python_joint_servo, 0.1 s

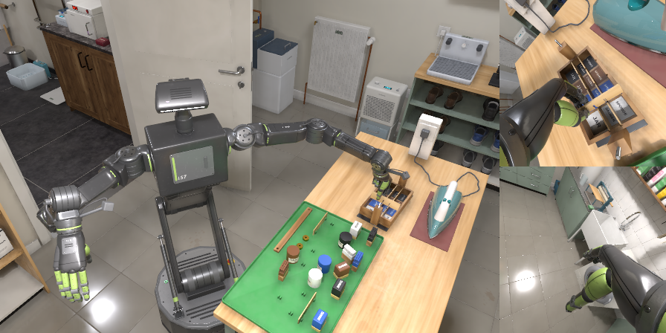R joints 86 56 -39 89 62 -105 26, 521 -396 350, 0 0 -100, 99 -16 0, 96, tips 15 -12 123, 21 106 124, 4 106 125, -13 107 122, -28 104 102. L joints 42 85 -43 60 66 -87 93, 326 736 81, 15 -23 -96, 46 -85 28, 0, tips 15 -40 124, 24 -54 125, 6 -54 125, -10 -43 56, -22 -42 51. Torso joints 432. Base. Camera 1256 -216 1256, -72 28 -64, 36 93 0
right.servo_j([1.496, 0.978, -0.683, 1.546, 1.079, -1.837, 0.455])
right.gripper.move(0.096)
right.move_thumb(0.015, -0.012, 0.123)
right.move_index(0.021, 0.106, 0.124)
right.move_middle(0.004, 0.106, 0.125)
right.move_ring(-0.013, 0.107, 0.122)
right.move_little(-0.028, 0.104, 0.102)
left.servo_j([0.737, 1.490, -0.752, 1.044, 1.159, -1.519, 1.625])
left.gripper.move(0.000)
left.move_thumb(0.015, -0.040, 0.124)
left.move_index(0.024, -0.054, 0.125)
left.move_middle(0.006, -0.054, 0.125)
left.move_ring(-0.010, -0.043, 0.056)
left.move_little(-0.022, -0.042, 0.051)
torso.move(0.432)
base.move(0.000, 0.000, 0.000)

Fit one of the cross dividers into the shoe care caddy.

left.servo_j([0.729, 1.493, -0.755, 1.050, 1.166, -1.513, 1.631])
left.move_thumb(0.016, -0.050, 0.121)
left.move_index(0.023, -0.050, 0.124)
left.move_middle(0.006, -0.049, 0.123)
left.move_ring(-0.011, -0.042, 0.056)
left.move_little(-0.021, -0.041, 0.051)
